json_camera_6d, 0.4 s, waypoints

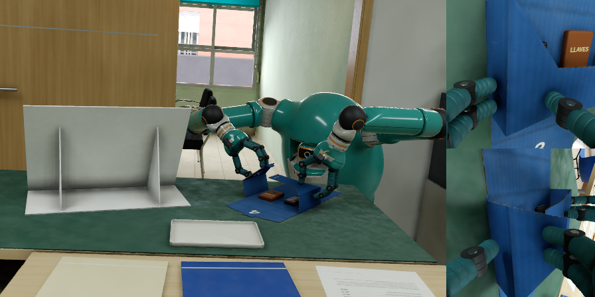R 106 65 1504, 60 73 -34, 53 -67 -52, 41, tips 0 -30 145, 12 28 147, -12 29 146. L 249 110 1396, -39 81 44, -69 -58 44, 45, tips 0 32 145, 12 -30 147, -12 -30 147. Base. Camera 447, 6 -97 -21
{"right": {"position": [0.106, 0.065, 1.504], "rotation": [0.606, -0.131, 0.784, 0.528, -0.672, -0.520], "gripper": 0.041, "thumb": [0.000, -0.030, 0.145], "index": [0.012, 0.028, 0.147], "middle": [-0.012, 0.029, 0.146]}, "left": {"position": [0.249, 0.110, 1.396], "rotation": [-0.611, 0.132, -0.780, -0.688, -0.576, 0.442], "gripper": 0.045, "thumb": [0.000, 0.032, 0.145], "index": [0.012, -0.030, 0.147], "middle": [-0.012, -0.030, 0.147]}, "base": [0.000, 0.000, 0.000]}

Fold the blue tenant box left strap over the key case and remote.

{"right": {"position": [0.113, 0.061, 1.495], "rotation": [0.606, -0.135, 0.784, 0.585, -0.592, -0.554], "gripper": 0.045, "thumb": [0.000, -0.031, 0.145], "index": [0.012, 0.031, 0.147], "middle": [-0.012, 0.031, 0.146]}, "left": {"position": [0.250, 0.109, 1.396], "rotation": [-0.611, 0.132, -0.780, -0.688, -0.576, 0.442], "gripper": 0.046, "thumb": [0.000, 0.032, 0.146], "index": [0.012, -0.030, 0.147], "middle": [-0.012, -0.029, 0.148]}, "base": [0.000, 0.000, 0.000]}
